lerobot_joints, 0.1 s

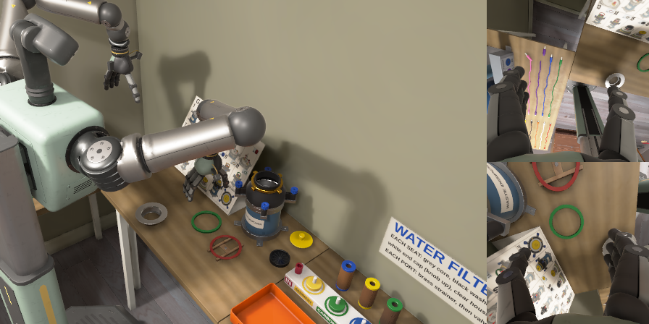R joints 114 42 -124 119 -65 8 7, 457 -213 161, -1 2 -100, -92 40 2, 123, tips 0 -71 145, 23 70 147, 0 70 146, -23 69 147. L joints 140 40 -126 114 -75 33 -114, 477 237 348, 0 0 -100, 0 -100 0, 126, tips 0 76 145, 23 -74 147, 0 -74 147, -23 -74 147. Torso joints 771. Base. Camera -437 -1033 1201, 64 48 -60, 64 -76 7
{"right_j1.pos": 113.8, "right_j2.pos": 41.9, "right_j3.pos": -124.1, "right_j4.pos": 119.0, "right_j5.pos": -65.4, "right_j6.pos": 7.7, "right_j7.pos": 7.0, "right_grip.pos": 98, "right_thumb_x.pos": 0.0, "right_thumb_y.pos": -71.5, "right_thumb_z.pos": 144.9, "right_index_x.pos": 23.0, "right_index_y.pos": 69.6, "right_index_z.pos": 146.6, "right_middle_x.pos": 0.0, "right_middle_y.pos": 69.5, "right_middle_z.pos": 146.3, "right_ring_x.pos": -23.0, "right_ring_y.pos": 69.3, "right_ring_z.pos": 146.7, "left_j1.pos": 140.2, "left_j2.pos": 40.4, "left_j3.pos": -125.8, "left_j4.pos": 114.0, "left_j5.pos": -75.2, "left_j6.pos": 33.3, "left_j7.pos": -114.0, "left_grip.pos": 100, "left_thumb_x.pos": 0.0, "left_thumb_y.pos": 75.7, "left_thumb_z.pos": 144.9, "left_index_x.pos": 23.0, "left_index_y.pos": -74.0, "left_index_z.pos": 146.6, "left_middle_x.pos": 0.0, "left_middle_y.pos": -74.0, "left_middle_z.pos": 146.6, "left_ring_x.pos": -23.0, "left_ring_y.pos": -74.0, "left_ring_z.pos": 146.6, "t1.pos": 770.8, "forward.pos": 0.0, "left.pos": 0.0, "turn_left.pos": 0.0}

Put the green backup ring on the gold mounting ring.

{"right_j1.pos": 106.5, "right_j2.pos": 41.3, "right_j3.pos": -125.1, "right_j4.pos": 116.3, "right_j5.pos": -62.3, "right_j6.pos": 1.6, "right_j7.pos": 14.0, "right_grip.pos": 98, "right_thumb_x.pos": 0.0, "right_thumb_y.pos": -71.4, "right_thumb_z.pos": 145.0, "right_index_x.pos": 23.0, "right_index_y.pos": 69.9, "right_index_z.pos": 146.7, "right_middle_x.pos": 0.0, "right_middle_y.pos": 69.4, "right_middle_z.pos": 146.4, "right_ring_x.pos": -23.0, "right_ring_y.pos": 69.0, "right_ring_z.pos": 146.8, "left_j1.pos": 140.2, "left_j2.pos": 40.4, "left_j3.pos": -125.8, "left_j4.pos": 114.0, "left_j5.pos": -75.2, "left_j6.pos": 33.3, "left_j7.pos": -114.0, "left_grip.pos": 100, "left_thumb_x.pos": 0.0, "left_thumb_y.pos": 75.7, "left_thumb_z.pos": 144.9, "left_index_x.pos": 23.0, "left_index_y.pos": -74.0, "left_index_z.pos": 146.6, "left_middle_x.pos": 0.0, "left_middle_y.pos": -74.0, "left_middle_z.pos": 146.6, "left_ring_x.pos": -23.0, "left_ring_y.pos": -74.0, "left_ring_z.pos": 146.6, "t1.pos": 770.8, "forward.pos": 0.0, "left.pos": 0.0, "turn_left.pos": 0.0}
